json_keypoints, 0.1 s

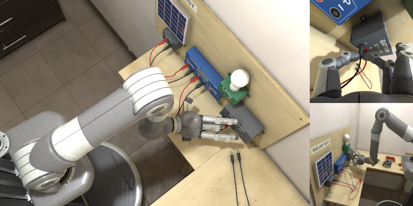R 648 -129 128, 86 -37 -34, 6 -59 80, 3, tips 0 -16 159, 30 104 173, 0 11 161, -30 97 175. Base. Camera 272 -275 1388, 15 26 -95, 85 -52 0
{"arm": {"points": [544.5, -83.6, 169.2, 647.3, -121.7, 119.0, 648.7, -135.4, 137.6], "thumb": [0.0, -15.9, 158.5], "index": [30.3, 103.5, 172.7], "middle": [0.0, 10.5, 160.8], "ring": [-30.3, 97.4, 175.3]}, "base": [0.0, 0.0, 0.000]}

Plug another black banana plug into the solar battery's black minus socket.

{"arm": {"points": [554.8, -81.9, 169.9, 658.0, -120.6, 121.4, 659.2, -132.4, 137.5], "thumb": [0.0, 6.6, 143.6], "index": [30.3, 101.8, 173.6], "middle": [0.0, -22.7, 134.8], "ring": [-30.3, 95.8, 175.7]}, "base": [0.3, 0.0, 0.000]}
